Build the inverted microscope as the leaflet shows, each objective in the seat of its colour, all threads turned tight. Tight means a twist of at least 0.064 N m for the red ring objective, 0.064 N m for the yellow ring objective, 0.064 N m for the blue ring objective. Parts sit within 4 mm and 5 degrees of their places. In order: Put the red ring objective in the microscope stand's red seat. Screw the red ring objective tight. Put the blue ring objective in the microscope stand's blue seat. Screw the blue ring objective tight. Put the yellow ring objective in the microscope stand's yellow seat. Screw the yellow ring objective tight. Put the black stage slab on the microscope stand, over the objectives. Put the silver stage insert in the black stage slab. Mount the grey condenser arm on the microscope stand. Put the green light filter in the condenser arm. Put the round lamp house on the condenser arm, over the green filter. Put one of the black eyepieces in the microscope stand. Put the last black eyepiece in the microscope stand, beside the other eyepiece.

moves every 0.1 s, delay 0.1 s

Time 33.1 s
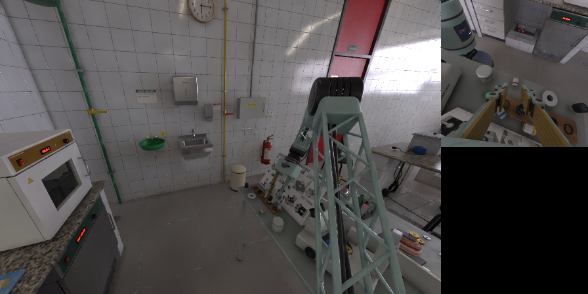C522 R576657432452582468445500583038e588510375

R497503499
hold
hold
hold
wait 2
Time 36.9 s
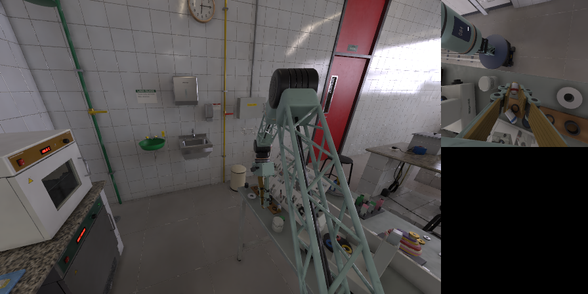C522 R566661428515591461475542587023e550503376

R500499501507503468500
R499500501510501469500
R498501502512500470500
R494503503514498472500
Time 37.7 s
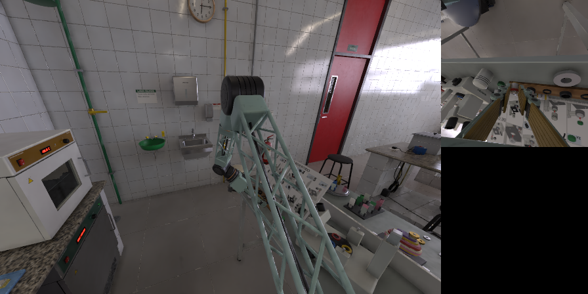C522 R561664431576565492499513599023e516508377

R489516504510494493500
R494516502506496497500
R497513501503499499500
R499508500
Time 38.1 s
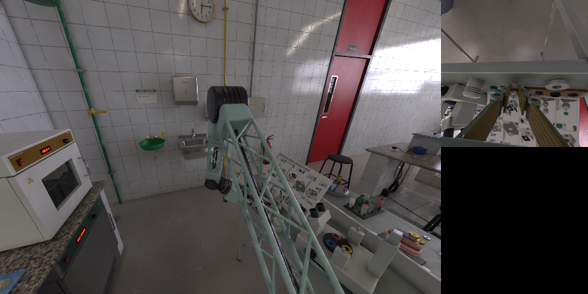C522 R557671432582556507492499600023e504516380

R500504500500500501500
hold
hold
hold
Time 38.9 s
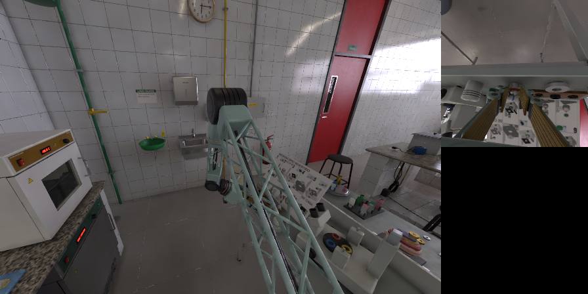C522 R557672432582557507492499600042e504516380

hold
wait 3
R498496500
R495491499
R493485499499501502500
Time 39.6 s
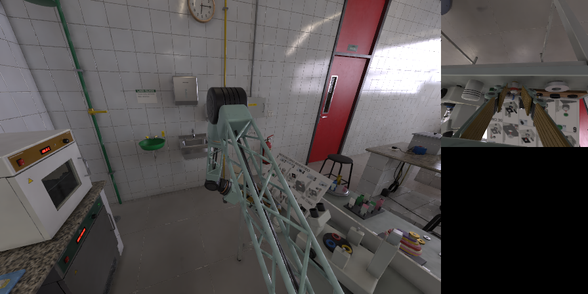C522 R556670432582557507492499600042e504515379

R493482500497502505500
R496482500495505510500
R500485500493506516500
R505488500493506522500
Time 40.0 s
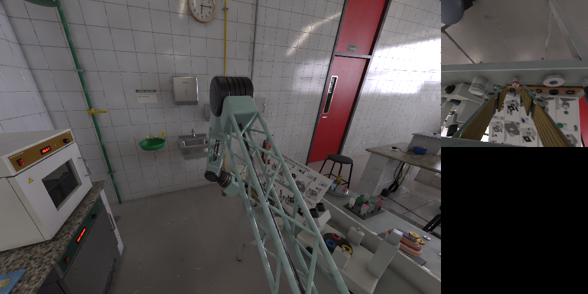C522 R554663431573568498497506600042e511505373

R507490500493505526500
R509491501495504528500
R509491501498503529500
R509490501501501529500
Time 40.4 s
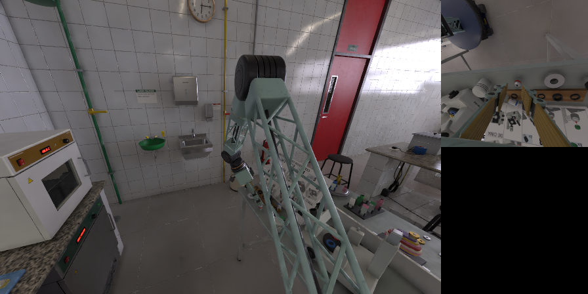C522 R557659432542590488499513599042e532493365

R509490502504499528500
R509493501506498525500
R508496501508498521500
R506502501507499514500
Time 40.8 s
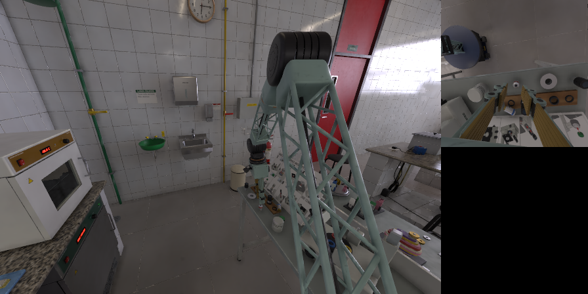C522 R561656432508600496493505600042e551484356

R505506501505500508500
R502509501502500504500
R501507499
R500504500
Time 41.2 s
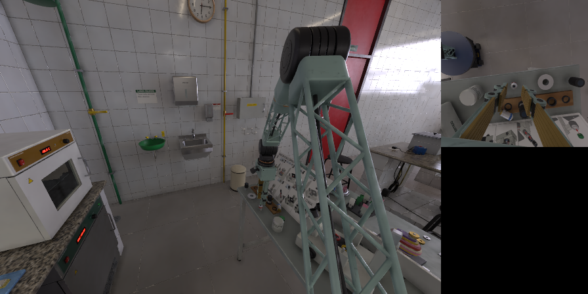C522 R562659432500600500492500600042e555484356

hold
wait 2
R500499500
R500498499
R500503499
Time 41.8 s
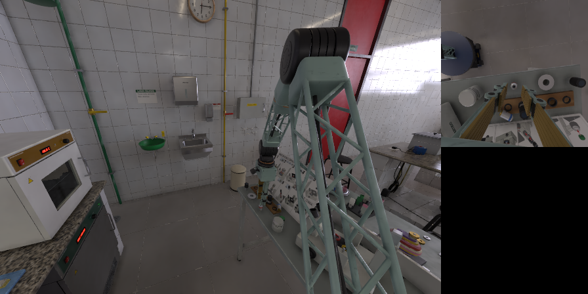C522 R562659433500600500492500600042e555484356

R500510499
R500518500
R500521499
R500521500
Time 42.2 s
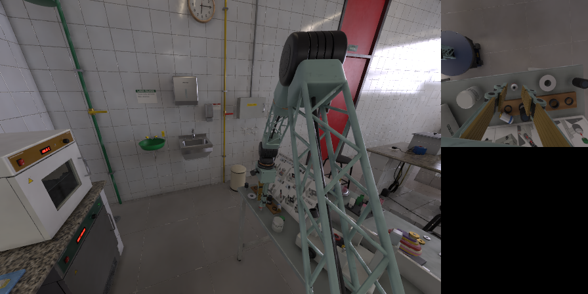C522 R562664432500600500492500600042e556488360

R500516500
R500509499
R500505499
hold
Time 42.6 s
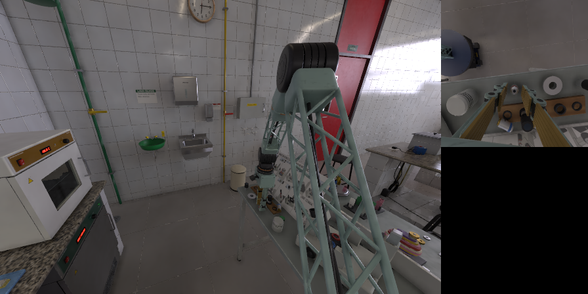C522 R562670432500600500492500600042e556490363

hold
hold
R500500500500500500472
hold
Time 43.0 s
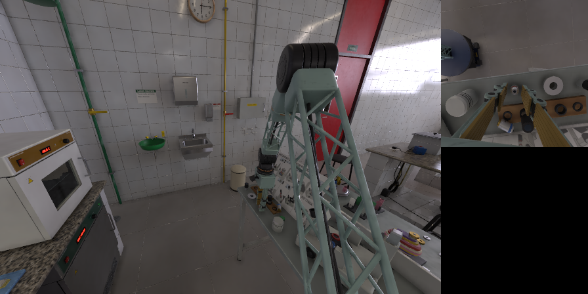C522 R562671432500600500492500600042e556490363

hold
hold
hold
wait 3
R500496500
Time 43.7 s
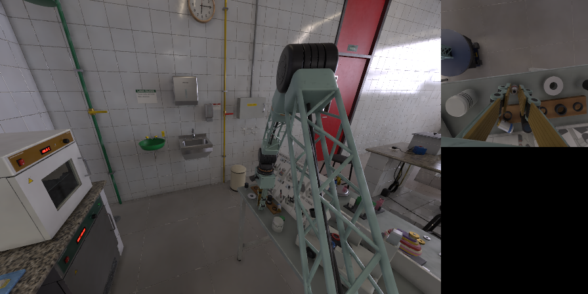C522 R562671432500600500492500600023e556490363

R501490499500499500500
R505481496500498500500
R509475492500496500500
R516469485501493500500
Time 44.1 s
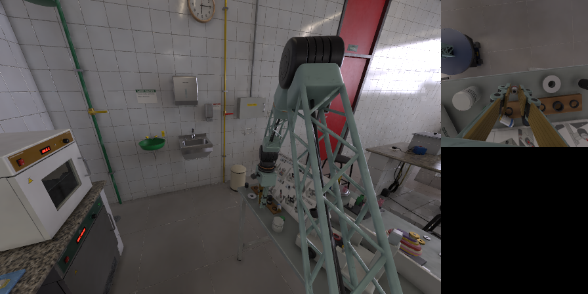C522 R564663430500600501489499599023e557485357

R522466480501491500500
R527464476501490500500
R529465474501489499500
R530465473501489498500
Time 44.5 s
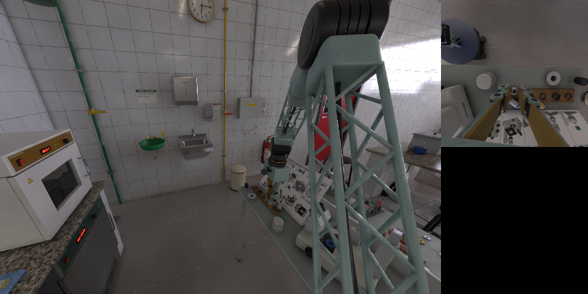C522 R575648420499600505474495596023e562474340

R530465473501489497500
R530466473500486497500
R531467472500483497500
R533469471500480496500
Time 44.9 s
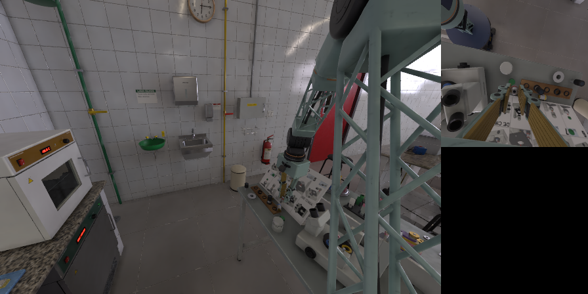C522 R589633408501600508453493588023e565464321

R533470471501478495500
R533471471500476495500
R534471470499474494500
R534472470499474494500
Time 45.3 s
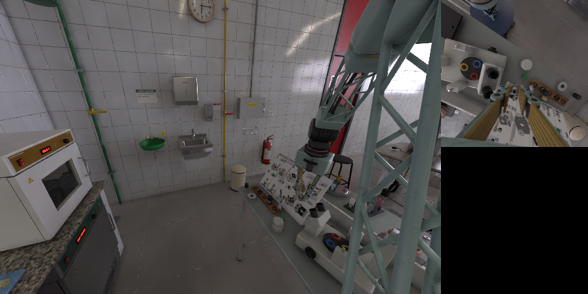C522 R604620395503599512424494565023e567458303

R534475470499474493500
R533484471498474494500
R532495471495475495500
R531511473493476497500
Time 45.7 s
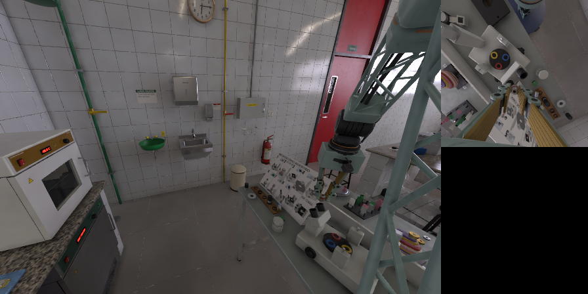C522 R618612382505599513405501530023e568455292

R529525475491477499500
R526537478491479500500
R521542482492482501500
R514543487495488501500
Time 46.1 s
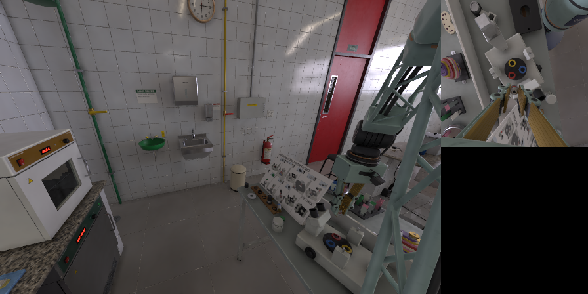C522 R630626373500600503400500498023e580460301

R508541492497493500500
R503534497
R501526500499499499500
R500515500
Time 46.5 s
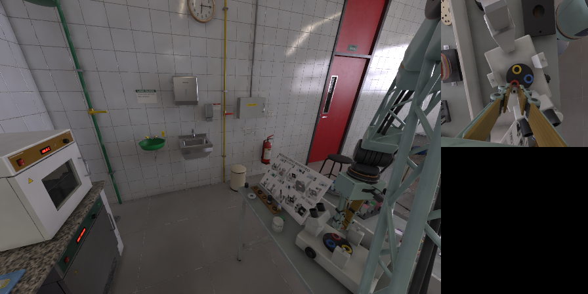C522 R632641371500600500400500491023e588465311

R500508500
hold
hold
hold
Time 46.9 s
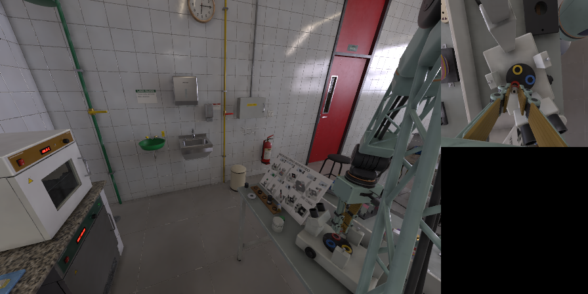C522 R632643371500600500400500491023e589466312

hold
hold
R499503499
R499506499
R499508499
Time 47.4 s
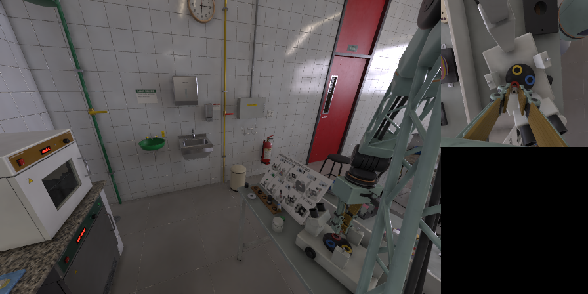C522 R632645370500600500400500491023e589466313

R499507499
R500506500
R500505500
R500505500
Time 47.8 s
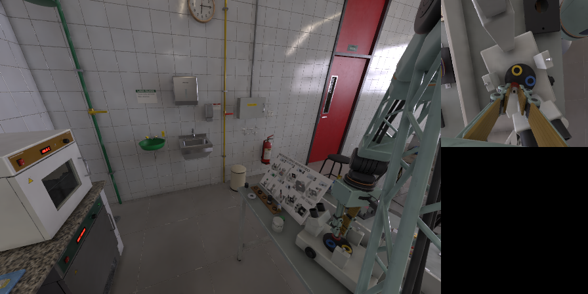C522 R631648370500600500400500491023e591467315

R500504500
R500503500
R500502500
hold
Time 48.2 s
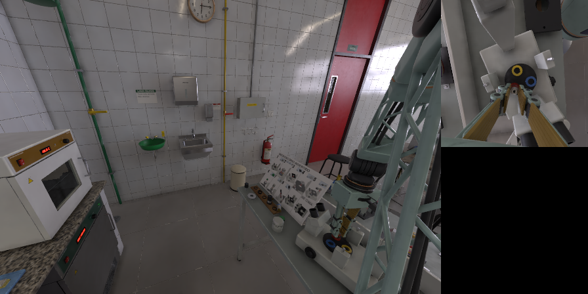C522 R632649370500600500400500491023e591468316

hold
hold
R500502500500517500500
R500502500500534499500
R500502500500539500500
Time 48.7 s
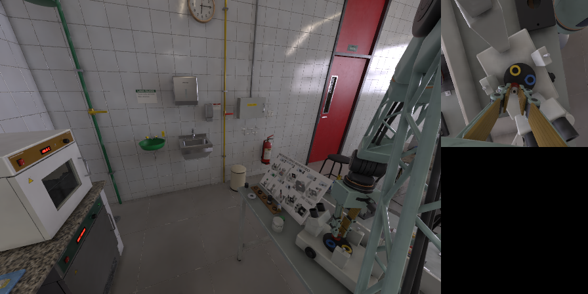C522 R631649370500600500401500517023e591468316

R500502500500539500500
R500502500500540500500
R500502500500540500500
R500502500500539500500
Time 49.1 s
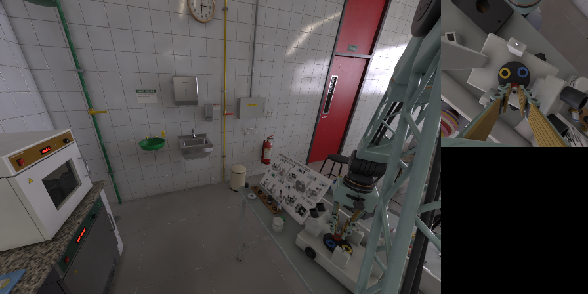C522 R631649370500600500429500570023e591468316

R500502500500539500500
R500502500500540500500
R500502500500540500500
R500502500500539500500
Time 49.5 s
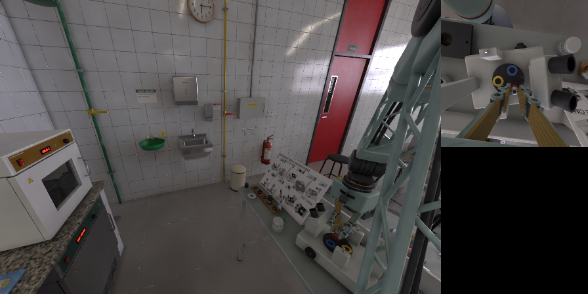C522 R631649370500600500481500598023e591468316

R500502500501539500500
R500502500501540500500
R501502499500540500500
R501502499500540501500
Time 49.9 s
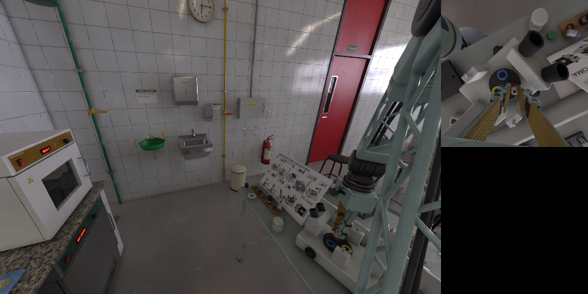C522 R631649370500600500541500591023e591468316

R500502499500539500500
R500502499500539500500
R500502499500540500500
R500501499500540500500
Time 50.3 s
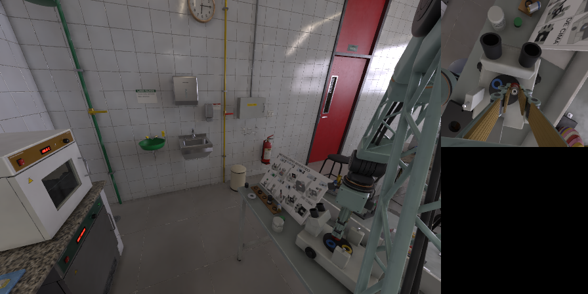C522 R631649370500600501586500552023e591468315

R500501499500539500500
R500501499500539500500
R500501499500540500500
R500501499499535500500
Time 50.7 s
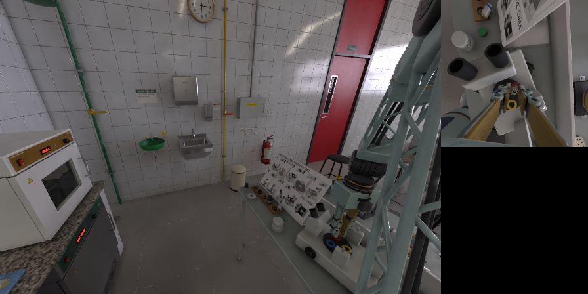C522 R632649370501600501600500494023e591467315

R500501499500526501500
R500502499500517500510
R500502499500510500506
R500501500500496500500
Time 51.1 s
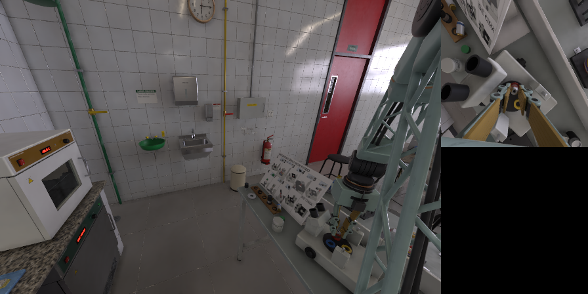C522 R631650370500600500594500466029e591468316

R500499500500476500500
R499499500500464500500
R500500500500461500500
R500500500500461500500
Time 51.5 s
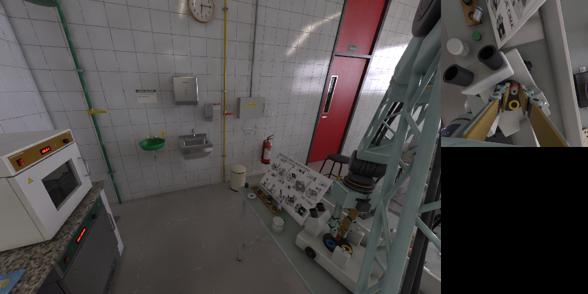C522 R631649370500600501599500512029e591468316

R500500500499461500500
R500500500499461500500
R500500500500461500500
R501500500501461500500
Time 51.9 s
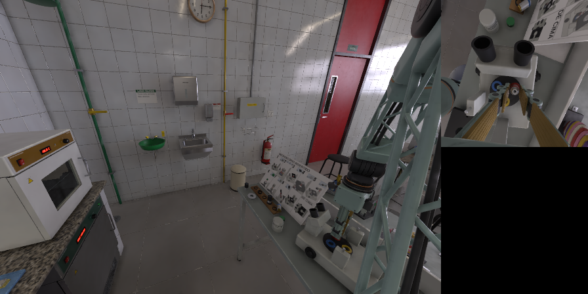C522 R631649370500600500575500567029e591468316

R500500500500461500500
R500500500500461500500
R500500501500461500500
R500500500500461500500
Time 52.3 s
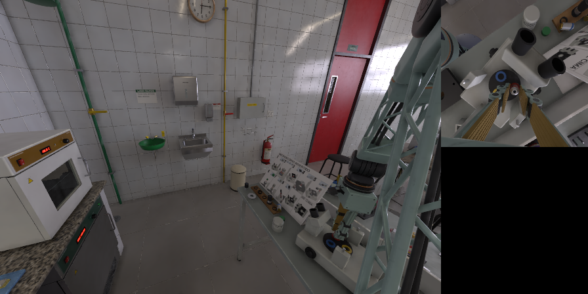C522 R631649370500600500523500597029e591468316

R500501500500461500500
R500500500500461500500
R500500500500461500500
R500500500500461499500
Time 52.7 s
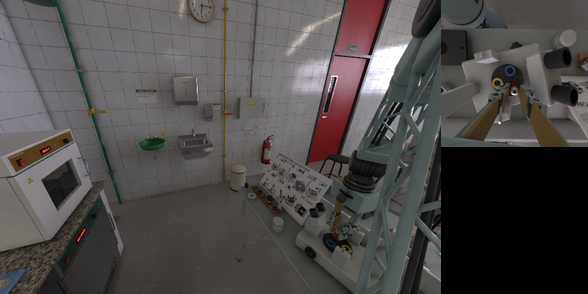C522 R631649370500600500463500593029e591468316

R501500500500461499500
R500500500500461500500
R500500500500461500500
R500500500500461500500
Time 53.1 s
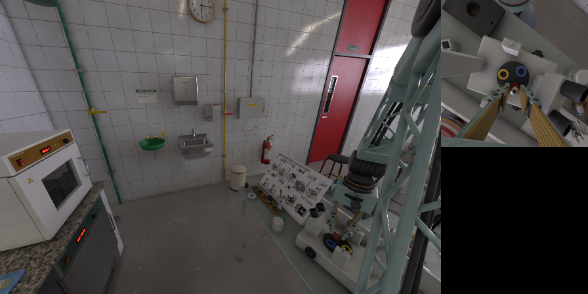C522 R631649370500600500421500562029e591468316

R500500500500461500500
R500500500500461500500
R500500500500461500500
R500500500500461500500
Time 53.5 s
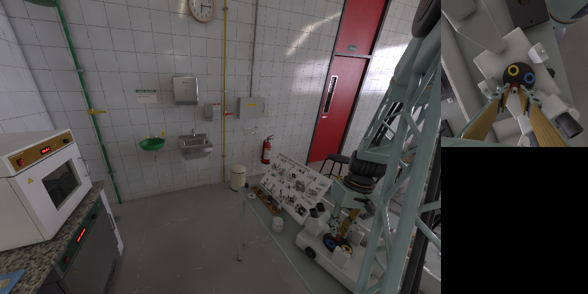C522 R632649370500600500400500498029e591468316

R500500500500461500500
R500500500500461500500
R500500500500461499500
R500500500500461499500
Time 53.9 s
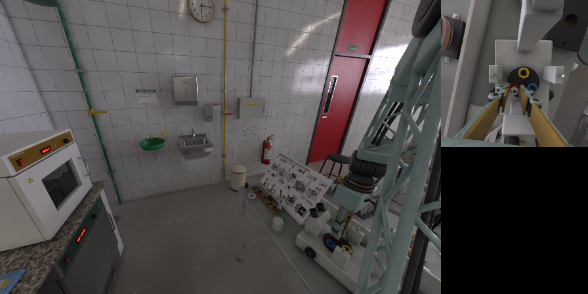C522 R631649370500600500415500447029e591468316

R500500500500461500500
R500500500500461500500
R500500500500461500500
R500500500500461500500
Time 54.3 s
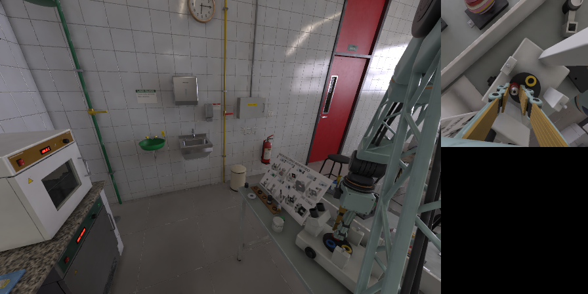C522 R632649370500600500468500405029e591468316

R500500500500462500500
R500500500500461500500
R500500500500465500500
R500500500500474500500
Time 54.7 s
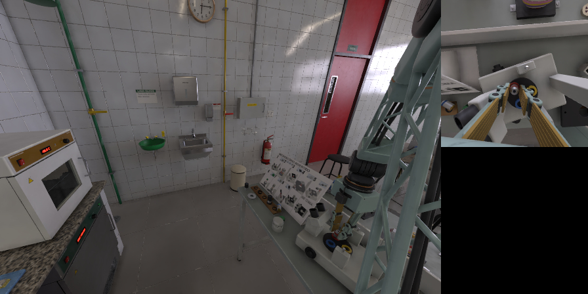C522 R631650370500600500525500403029e591468316

R500500500500483500485
R500500500500490500500
R500500500500496500500
R500500500500499500500
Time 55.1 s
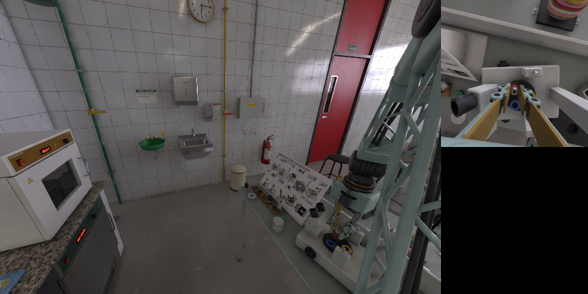C522 R631650370500600500542500409023e591468316

hold
hold
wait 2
R500499500500517500500
R500499500500534500500
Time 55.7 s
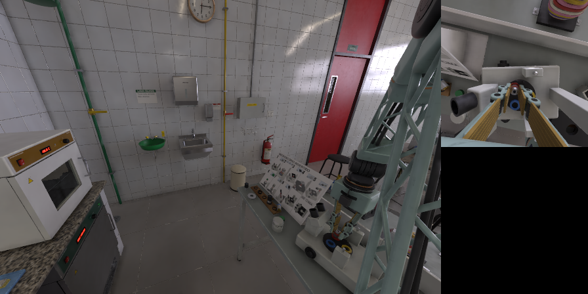C522 R632650370500600500539500408022e591468316

R500499500500539500500
R500499500500539500500
R500499500500539500500
R500499500500539500500
